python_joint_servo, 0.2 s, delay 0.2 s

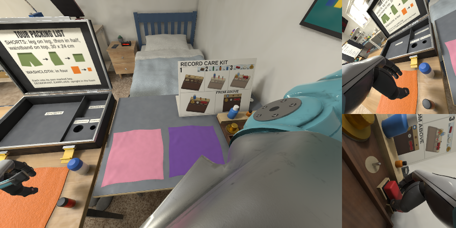R joints 45 118 -121 114 -20 -46 119, 42 -688 47, -36 -43 -83, 78 -63 -1, 27, tips 15 27 123, 21 69 125, 4 69 124. L joints 57 39 -52 126 34 -99 62, 479 161 166, 0 -1 -100, -100 0 0, 40, tips 15 -19 124, 21 -74 125, 4 -74 125. Torso joints 288. Base. Head -46 49. Camera 130 -56 560, 46 -47 -75, -72 -70 0
right.servo_j([0.791, 2.064, -2.112, 1.990, -0.351, -0.800, 2.084])
right.gripper.move(0.027)
right.move_thumb(0.015, 0.027, 0.123)
right.move_index(0.021, 0.069, 0.125)
right.move_middle(0.004, 0.069, 0.124)
left.servo_j([0.998, 0.688, -0.912, 2.204, 0.591, -1.722, 1.078])
left.gripper.move(0.040)
left.move_thumb(0.015, -0.019, 0.124)
left.move_index(0.021, -0.074, 0.125)
left.move_middle(0.004, -0.074, 0.125)
torso.move(0.288)
base.move(0.000, 0.000, 0.000)
head.move(-0.798, 0.848)

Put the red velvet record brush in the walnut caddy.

right.servo_j([0.778, 2.096, -2.090, 2.008, -0.348, -0.781, 2.072])
right.gripper.move(0.012)
right.move_thumb(0.018, 0.044, 0.119)
right.move_index(0.020, 0.058, 0.122)
right.move_middle(0.004, 0.063, 0.123)
